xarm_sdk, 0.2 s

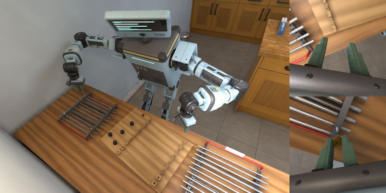R 418 -424 938, 0 0 -100, 56 -83 0, 17. L 395 398 985, -1 -1 -100, -66 -75 1, 38. Base. Camera 910 525 1754, -57 -41 -71, -52 85 -8
right.set_servo_cartesian([418.2, -424.0, 937.5, 179.8, -0.1, 34.0])
right.set_gripper_position(129)
left.set_servo_cartesian([395.5, 398.3, 984.8, 179.6, 0.0, -41.0])
left.set_gripper_position(294)
base.move(0.0, 0.0, 0.0)

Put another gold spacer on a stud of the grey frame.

right.set_servo_cartesian([417.5, -423.4, 912.5, 179.9, -0.1, 34.0])
right.set_gripper_position(0)
left.set_servo_cartesian([395.6, 398.2, 984.8, 179.6, 0.0, -41.0])
base.move(0.0, -0.1, 0.0)
